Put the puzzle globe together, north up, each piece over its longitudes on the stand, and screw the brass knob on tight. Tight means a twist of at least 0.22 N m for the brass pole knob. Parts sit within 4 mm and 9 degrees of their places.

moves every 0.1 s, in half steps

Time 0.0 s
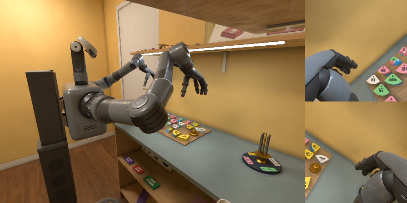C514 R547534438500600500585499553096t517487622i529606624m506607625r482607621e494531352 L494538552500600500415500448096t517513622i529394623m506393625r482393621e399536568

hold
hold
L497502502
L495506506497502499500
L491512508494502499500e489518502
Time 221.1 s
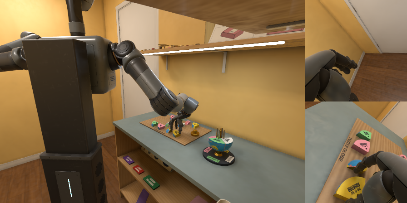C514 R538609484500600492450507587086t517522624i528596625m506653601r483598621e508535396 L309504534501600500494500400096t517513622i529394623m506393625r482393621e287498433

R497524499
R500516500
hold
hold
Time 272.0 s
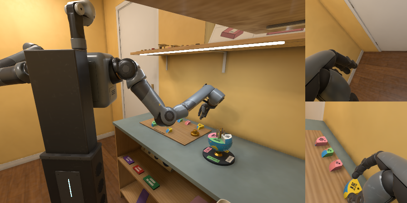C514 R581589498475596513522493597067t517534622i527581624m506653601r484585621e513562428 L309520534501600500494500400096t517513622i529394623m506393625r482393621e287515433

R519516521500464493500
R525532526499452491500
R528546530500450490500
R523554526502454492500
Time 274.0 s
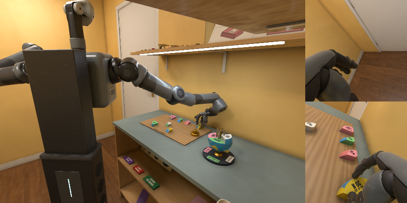C514 R586611512481598503472492596068t518534621i527582624m506653601r484585621e529542456 L308520534501600500494500400096t517513622i529394623m506393625r482393621e287515433

R498518504t498500500i500498500
R500504500i499494501
Rt500503499i499491501r500499500
Rt502503499i499488500
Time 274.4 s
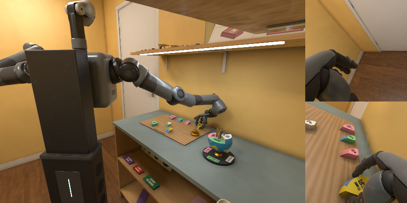C514 R586613513481598503472492596071t515530622i527583625m506653601r484585621e529542456 L309520534501600500494500400096t517513622i529394623m506393625r482393621e286515433

Rt503495502i499488499
Rt504493503
Rt504493503i499491498
Rt503497501i500495498r500500501
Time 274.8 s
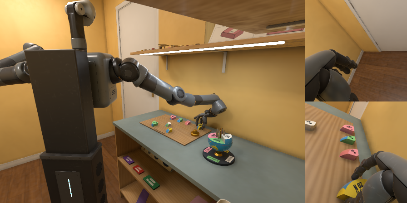C514 R586613513481598503472492596076t518523625i526577625m506653601r484584621e528542456 L309520534501600500494500400096t517513622i529394623m506393625r482393621e287515433

Rt501502499i500500499r500501501
Rt499504498i500505500r500502501
Rt496504498i501509500r500502500
Rt493504498i501511501r500500499
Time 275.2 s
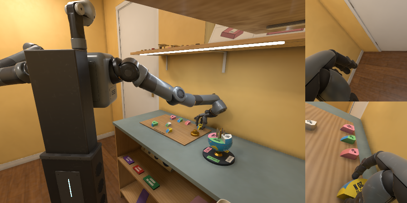C514 R586613512481598502472492596077t518524624i527581624m506653601r484586622e529542456 L309520534501600500494500400096t517513622i529394623m506393625r482393621e287515433

Rt492503498i501507501r500499498
Rt494502498i500499501r500499499
Rt499502499i499494500
Rt505501500
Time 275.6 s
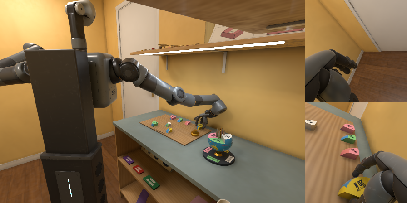C514 R586614512481598502472492596075t511527622i527585625m506653601r484585620e528542456 L309520534501600500494500400096t517513622i529394623m506393625r482393621e287515433

Rt507500500i500496500
Rt510500500i499494500
R493500500500502500500t511501499i499492499
R486500497500508500500i499491499r500499501
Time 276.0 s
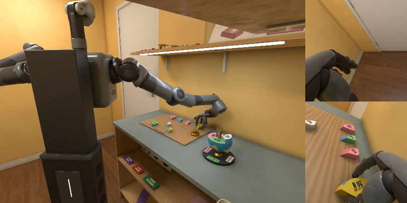C514 R586613512481598503473492596075t521525622i527581625m506653601r484585621e528544455 L309520534501600500494500400096t517513622i529394623m506393625r482393621e287515433

R477502491500512500500t503503498
R470500489500516500500t495504498r500500501
R466500489500518500500t489505497i500495499
R467500491500518500500
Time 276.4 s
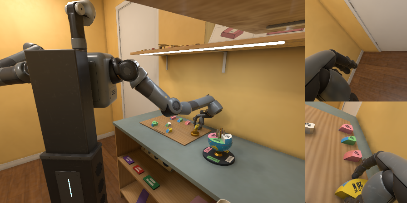C514 R580613510482598505484492598075t519524621i526578624m506653601r484585622e520556442 L309520534501600500494500400096t517513622i529394623m506393625r482393621e286515433

R474500491501514502500
R481500494501510502500
hold
hold
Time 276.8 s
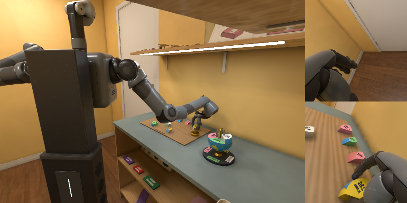C514 R576613509482598507492492599074t513525620i526578624m506653601r484586622e514561437 L309520534501600500494500400096t517513622i529394623m506393625r482393621e287515433

R500502500
hold
Ri500506501r500499499
R500500500t501504498r500498498
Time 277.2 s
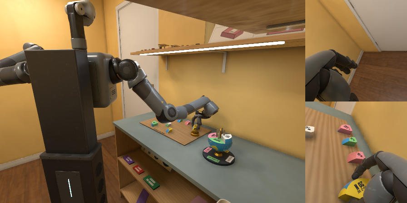C514 R576613509482598507492492599074t513526620i526579624m506653601r484586621e515561437 L309520534501600500494500400096t517513622i529394623m506393625r482393621e287515433

Rt509497505i501515500r499512499
Rt513496506i502516498r499515499
Rt509496505i501513498r499512500
Rt499500501i500501500r500503500
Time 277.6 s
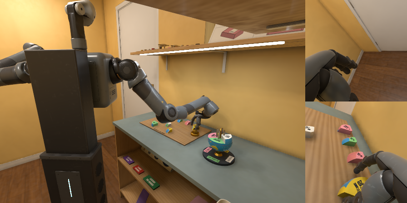C514 R576613509482598507492492599085t524523625i528597623m506653601r483599620e515561437 L309520534501600500494500400096t517513622i529394623m506393625r482393621e287515433

Rt491502499i499494501r500498501
Rt486503498i499493501r500496501
Rt485503498
Ri500498500
